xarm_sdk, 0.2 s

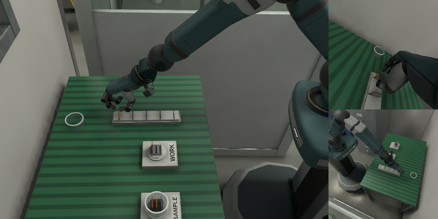R 698 93 43, 10 14 -98, 99 -7 9, 2, tips 18 35 107, 19 59 108, 7 44 74. Base. Camera 455 721 713, 10 -70 -71, -99 -16 1
arm.set_servo_cartesian([698.3, 92.6, 43.3, 174.8, -8.5, 87.0])
arm.set_gripper_position(16)
arm.move_thumb(17.9, 34.7, 106.7)
arm.move_index(18.6, 59.4, 107.7)
arm.move_middle(6.6, 43.6, 74.2)
base.move(0.0, 0.0, 0.0)

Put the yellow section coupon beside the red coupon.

arm.set_servo_cartesian([698.4, 92.1, 30.7, 174.8, -8.7, 87.1])
arm.set_gripper_position(0)
arm.move_thumb(17.9, 37.3, 106.6)
arm.move_index(18.5, 54.5, 107.7)
arm.move_middle(6.6, 43.7, 74.4)
